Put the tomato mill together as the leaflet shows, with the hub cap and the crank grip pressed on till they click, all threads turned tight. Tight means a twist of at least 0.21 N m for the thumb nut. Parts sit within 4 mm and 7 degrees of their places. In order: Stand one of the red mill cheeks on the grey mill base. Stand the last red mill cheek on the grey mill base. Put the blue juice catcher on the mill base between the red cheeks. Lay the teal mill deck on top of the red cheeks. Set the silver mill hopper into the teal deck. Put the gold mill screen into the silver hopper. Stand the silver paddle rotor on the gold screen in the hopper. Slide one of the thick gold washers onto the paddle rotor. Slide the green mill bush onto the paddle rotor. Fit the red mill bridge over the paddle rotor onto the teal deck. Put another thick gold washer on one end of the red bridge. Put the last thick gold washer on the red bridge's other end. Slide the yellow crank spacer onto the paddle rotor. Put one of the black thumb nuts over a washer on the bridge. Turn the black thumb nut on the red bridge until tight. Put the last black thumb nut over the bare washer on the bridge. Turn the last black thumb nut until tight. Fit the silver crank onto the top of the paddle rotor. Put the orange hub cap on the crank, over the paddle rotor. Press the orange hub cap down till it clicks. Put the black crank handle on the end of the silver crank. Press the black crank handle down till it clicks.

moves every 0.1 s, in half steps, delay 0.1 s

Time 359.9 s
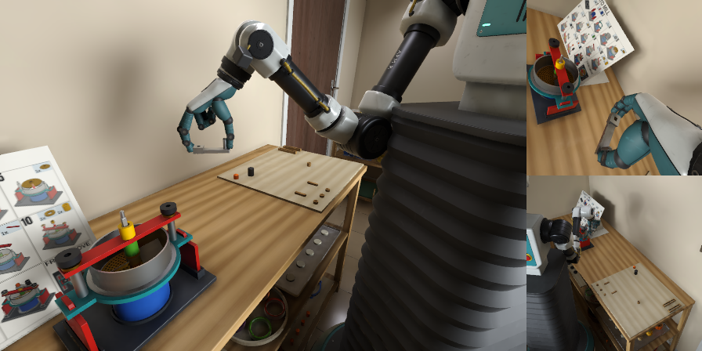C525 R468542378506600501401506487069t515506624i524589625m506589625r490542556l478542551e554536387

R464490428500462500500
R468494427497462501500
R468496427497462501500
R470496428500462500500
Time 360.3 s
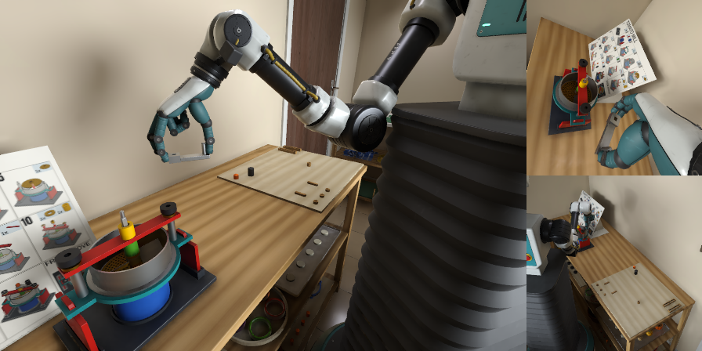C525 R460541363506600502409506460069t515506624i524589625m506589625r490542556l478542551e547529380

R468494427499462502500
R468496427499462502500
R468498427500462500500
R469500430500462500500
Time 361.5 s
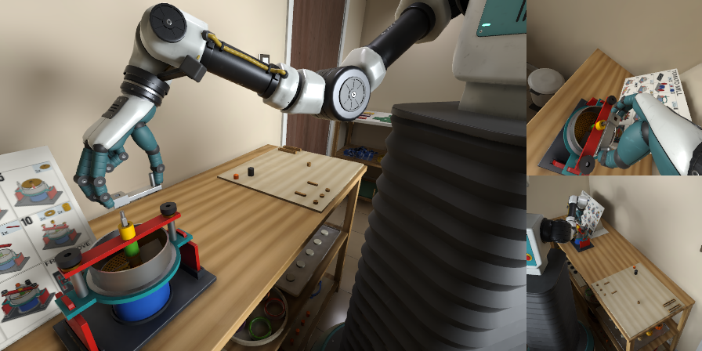C525 R448546338504600504438506422069t515506624i524589625m506589625r490542556l478542551e534514373

R503502497502502501500
R505506498
R505512498502502501500
R503514499
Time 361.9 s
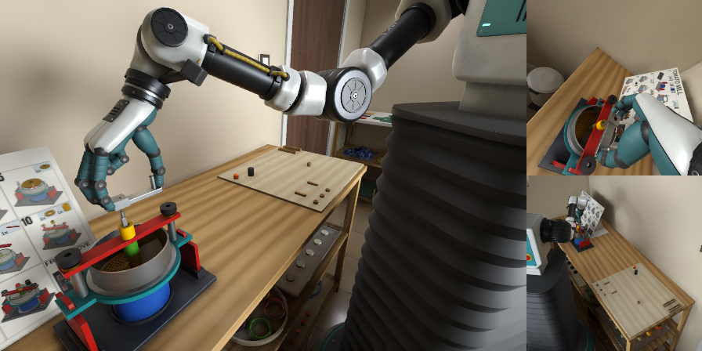C525 R448548338504600505437506423069t515506624i524589625m506589625r490542556l478542551e535514373

R503518499t502513500r499501499
R503518499
R503518499
R503516499
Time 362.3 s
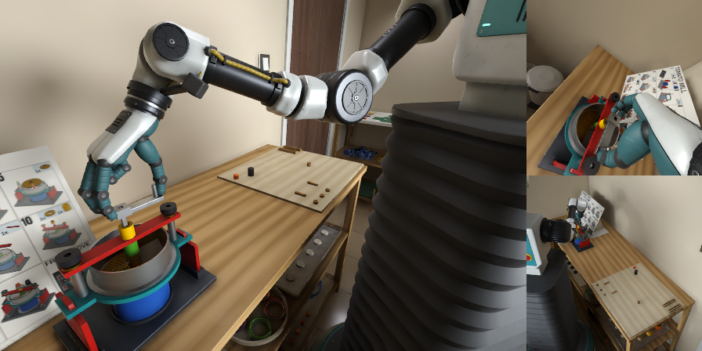C525 R448553338504600505437507423069t516506624i524589625m506589625r490543556l478542551e535515373

R503514499
R503514499
R503508499t499513499
hold
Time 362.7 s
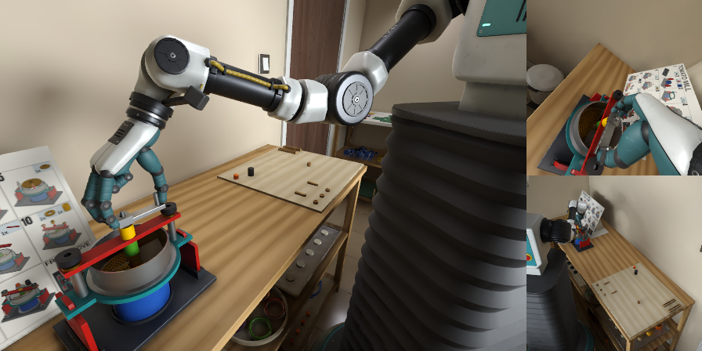C525 R448556338504600505437507423068t516506624i524589625m506589625r490543556l478542551e536516373

hold
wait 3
R504496500
R506496501
hold
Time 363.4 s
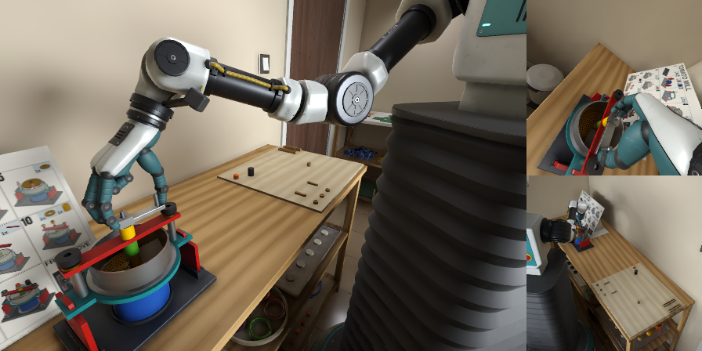C525 R448556338504600505436507423068t515506624i524589625m506589625r490543556l478542551e536516373

hold
hold
R503496499500494500500t501514500i500493501m500492499
R502496501498488499500t501515500i499492501
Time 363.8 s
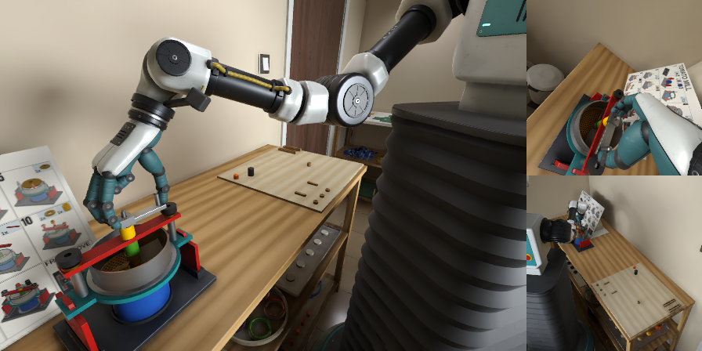C525 R448556338504600505438507422068t515506624i524589625m506589625r490543556l478542551e536516373

R499496502498484499500t501516500
R500496500498484499500
R500496500497484501500i500492500
R502496501497486501500
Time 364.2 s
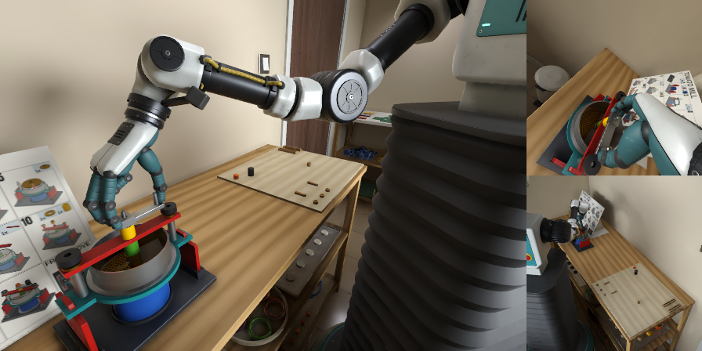C525 R448556338504600504447505416068t515506624i523589626m506589625r490543556l478542551e533514375

R504496500498496499500
R505496498500506500500
R506496496500510500500
R506496496500512500500t501512500i500494500m500494500
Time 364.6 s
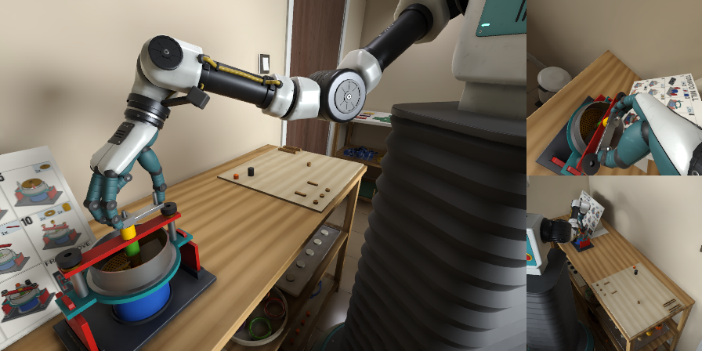C525 R448556338504600503446505416068t515506624i524589626m506589625r490543556l478542551e534515375

R505498498t500504500i500498500m500498500
Rt500499500i500501500m500501500
R503498499t500497500i500503500m500503500
Rt500495500i500505500m500505500
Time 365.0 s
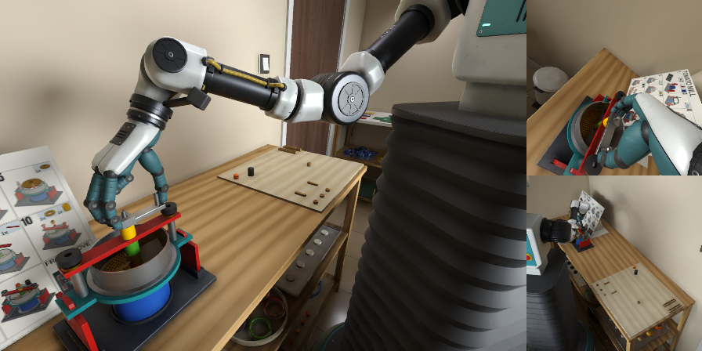C525 R448556338504600503443505418072t515504624i524591626m506591625r490543556l478542551e535516375

Rt500491500i500509500m500508500r500498504l500499504
R503492499t500494500i500505500m500505500r500499504l500499503
R503466499r500498507l501498506
R503436503500502500500l500500503
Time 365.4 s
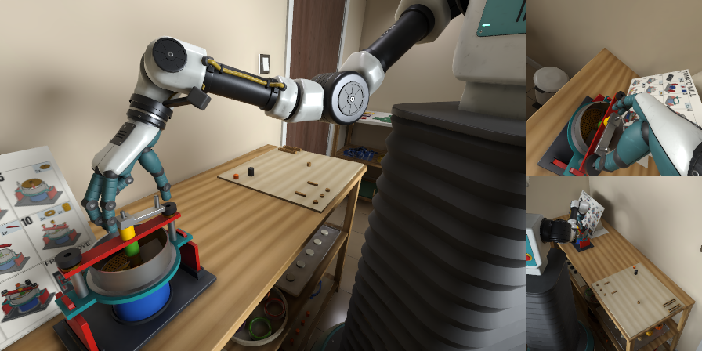C525 R448554338504600503443505418086t515496624i524598626m506597626r490541560l478540554e534515375

R508430532499506502500r500500504l500500503
R515448565499512502500t500506500i500495500m500494500r500500504l501499503
R523484593500516500500t500512500i500489500m500488500l501499503
R523510604500518500500t500511500i500490500m500488500
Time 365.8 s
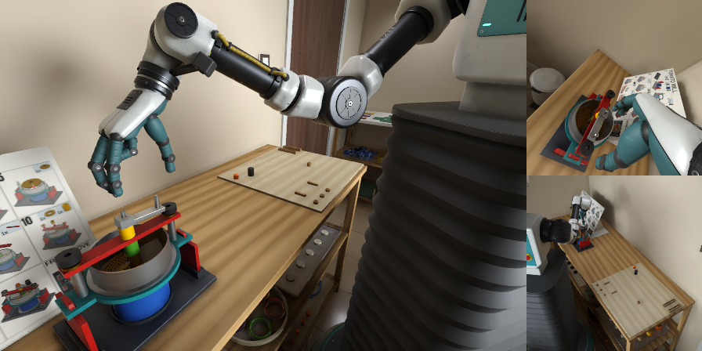C525 R451544350503600502437504423074t515502625i524592626m506591626r490540566l479539559e536520381

R524528606500520500500t500511500i500490500m500488500
R524532606500520500500t500511500i500490500m500488500
R523532604500518500500t500510500i500489500m500488500
R523532604502518501500t500510500i500489500m500494500
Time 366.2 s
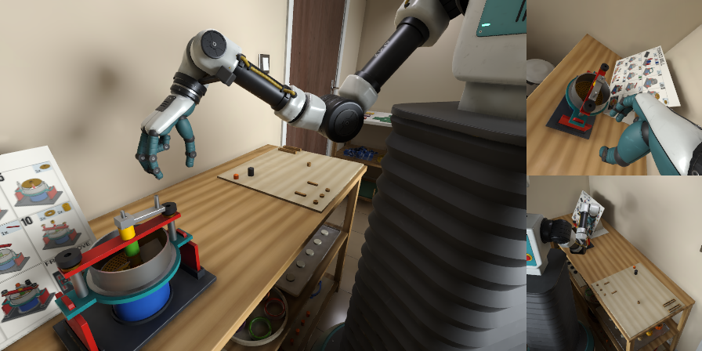C525 R455551372503600501427503432046t515516625i524578626m506576626r490540566l479539560e543531398

R523532604502518501500t500503500i500494500m500495500
R522532605499518502500t500503500i500496500
R522532605499518502500i500497499m500498499
R524534606500520500500t500507499i500495499m500496499r500500498l500500499
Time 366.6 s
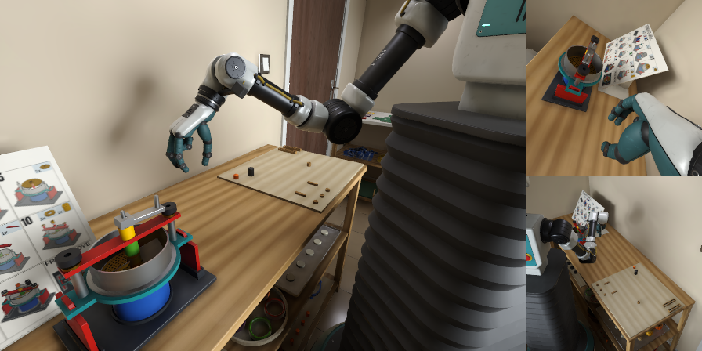C525 R459559395502600501418502442035t515521625i524571626m506571625r490540566l479539560e551535419

R523532604500520500500t500502500i500500499m501500500r500500499l501500500
R523532604501518503500i500502500m500501500
R523532604501518503500r500500501l500500501
R523532604499518502500m500501500
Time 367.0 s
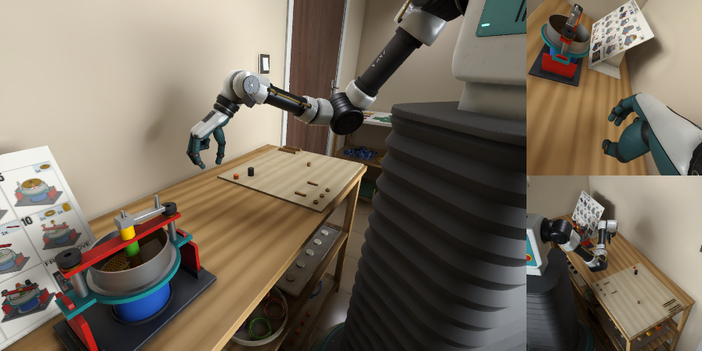C525 R465567419502600501410502456033t515523625i524571625m506571625r490540566l479539560e561533441

R523532604499520502500
R522534605502520501500
R522534605502518501500
R522532605501518503500
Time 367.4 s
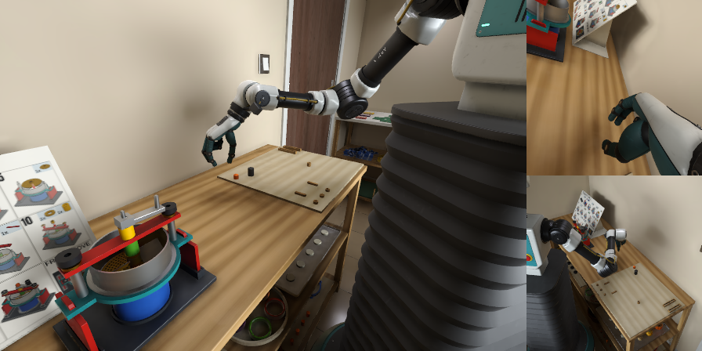C525 R469574439501600501406501467033t515523625i524571625m507571625r490540566l478539560e570524459

R523532604499520502500
R521534603500520500500
R519536597502518501500
R517536586502514501500
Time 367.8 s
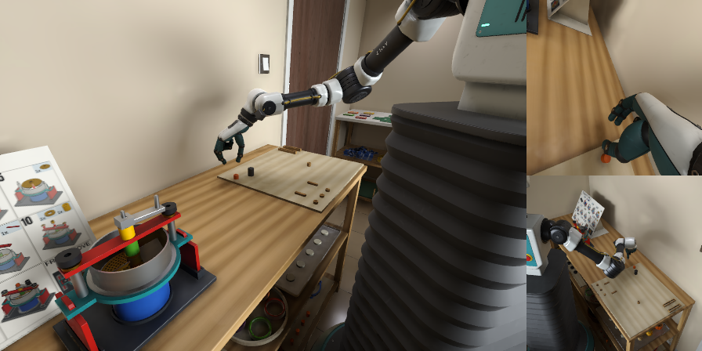C525 R473581460500600500402500480033t515523625i524571625m507571625r490540566l478539560e575515469

R515540561502510501500
R510540533502506501500
R504528511
R501508503500502500500
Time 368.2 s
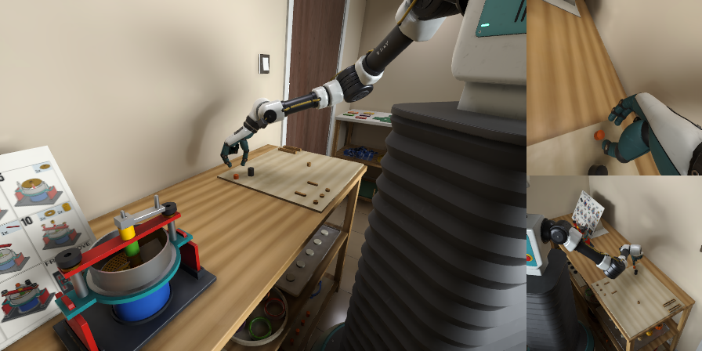C525 R475589470500600501401500485033t515523625i524571625m507571625r490540566l478539560e575516468

R501498498
hold
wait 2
R499496497
R497496497
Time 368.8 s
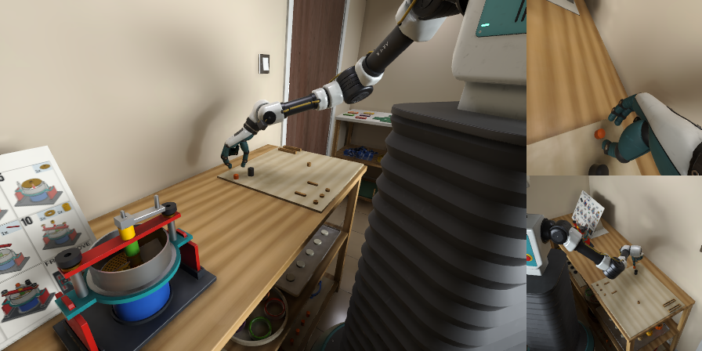C525 R475589470500600501401500485033t515523625i524571625m507571625r490540566l478539560e575516468

hold
hold
hold
R501514498
R499534497499498502500
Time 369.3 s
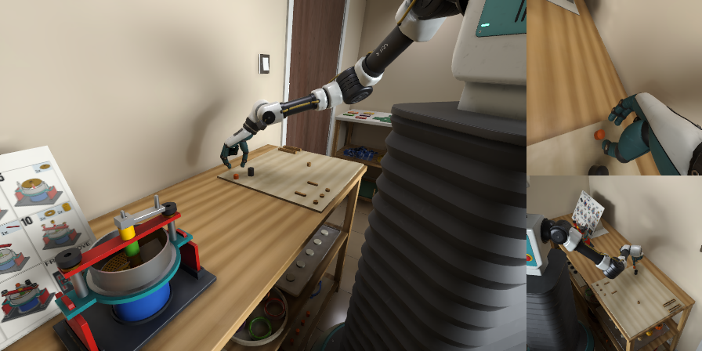C525 R474590470500600501401500485033t515523625i524571625m507571625r490540566l478539560e575517467

R500538496
R502530496
R502522496
R502518496t500506500i500496500m500495500
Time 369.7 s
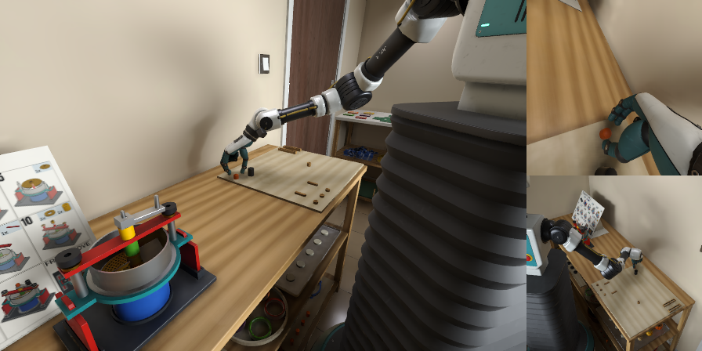C525 R474597470500600500401500485033t515523625i524571625m507571625r490540566l478539560e573522462

R501510498
R501504498t500506500i500496500m500495500
R501498498t500505500i500496500m500495500
Rt500504500i500496500m500495500
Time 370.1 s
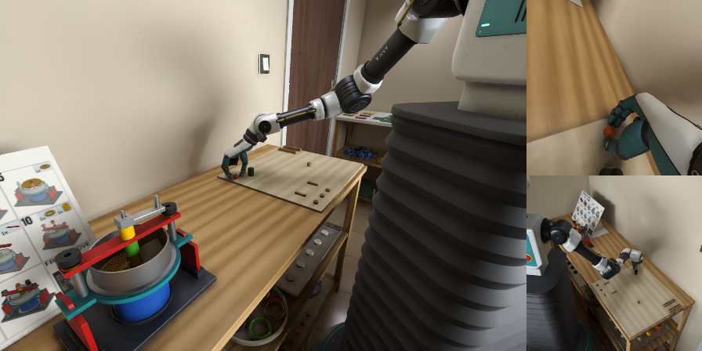C525 R474600470499600500401499485021t515530625i524566625m507565625r490540566l478539560e572523461

Rt500505500i500496500m500495500
Rt500505500i500496500m500495500
Rt500500499i500496501m499500500
Ri500498500
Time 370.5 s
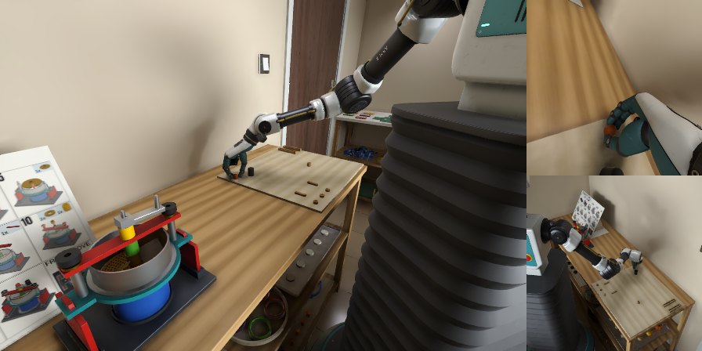C525 R474600470499600500401499485014t515532625i524562625m507561626r490540566l478539560e572523461

Rt500507498m500497498r500500499l501500499
R501494498t501512497i499498498m500494498r500500497l501500497
R501478498t501509498i499499499m500496499
R501458498t500508498i499497499m500496499r500500497l501500497
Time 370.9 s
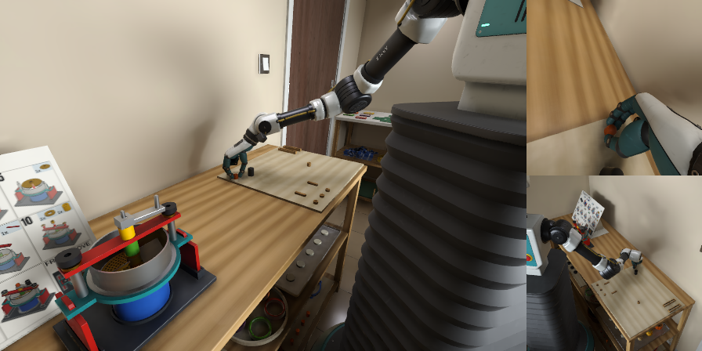C525 R474599470499600500401499485013t515534624i524562625m506561625r490540564l479539558e573522462

R501444498t500508498i499496499m500495498r500500497l501500497
R502442496
R502462496r500500497l500500498
R502484496
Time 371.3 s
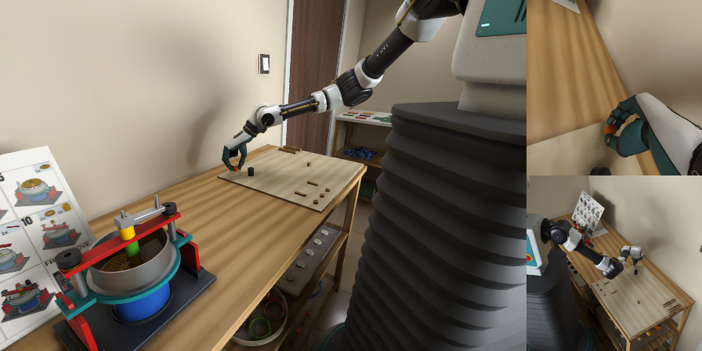C525 R474589470499600500401499485013t515534624i523563625m506561625r490540561l479539555e575516468

R501496498r500501497l500501498
hold
R500494496
R497476477500496500500r500501498l500501499
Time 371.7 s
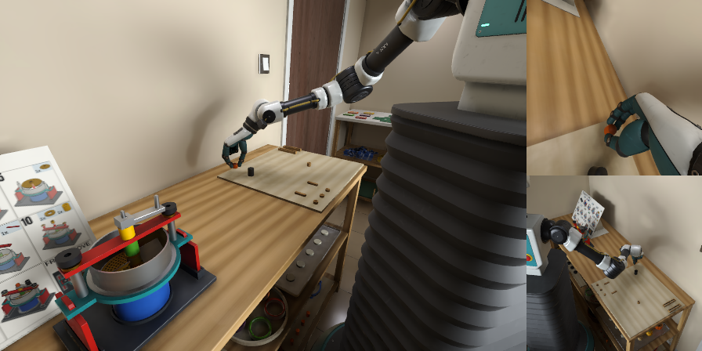C525 R474589469499600500401499485013t515534624i523563625m506561625r490541558l479540553e575516469

R493456456500492500500
R488448427500484500500
R481452407500480500500
R478456395500478500500
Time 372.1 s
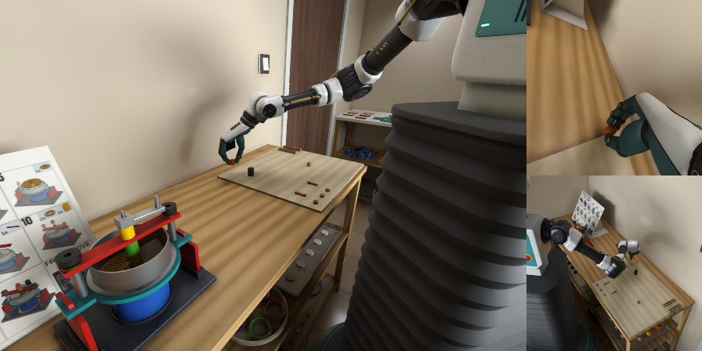C525 R472580456499600500403499475013t515534624i523563625m506561625r490542557l478541552e574516468

R477458392500478500500
R477460392500478500500
R477460392500478500500
R479460391500478500500
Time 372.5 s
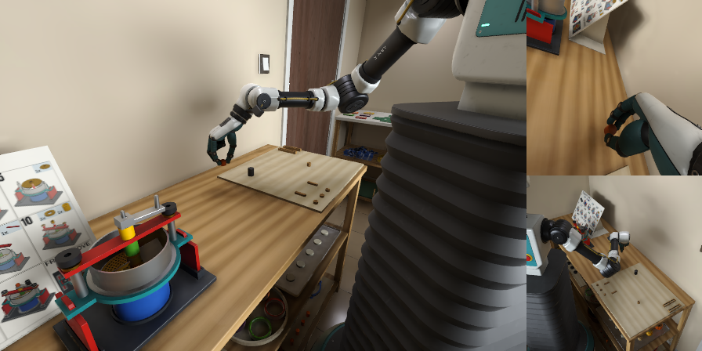C525 R467572434499600500408499460013t515534624i523563625m506561625r490542557l478541552e568525457

R479460393500478500500
R479460393500478500500
R479460393500478500500
R479460393500478500500
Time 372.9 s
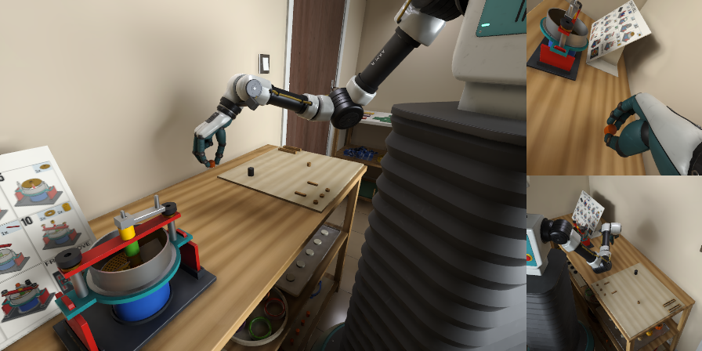C525 R462564412499600500416499446013t515534624i523563625m506561625r490542557l478541552e558533438

R479460393500478500500
R479460393500478500500
R480460395500478500500
R481460394500478500500
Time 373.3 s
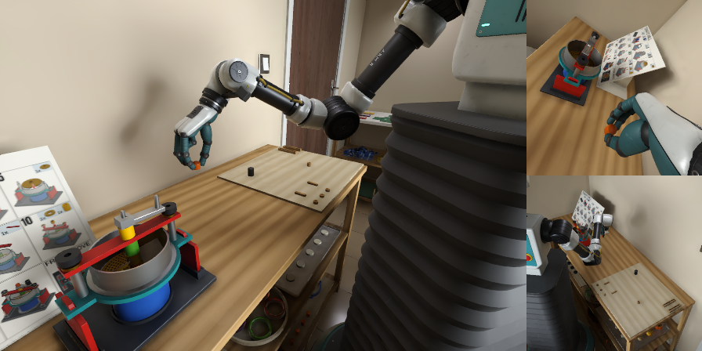C525 R457557390499600500426500433013t515534624i523563625m506561625r490542557l478541552e548534416

R481460394500478500500
R481460394500478500500
R480458395500478500500
R480458395500478500500
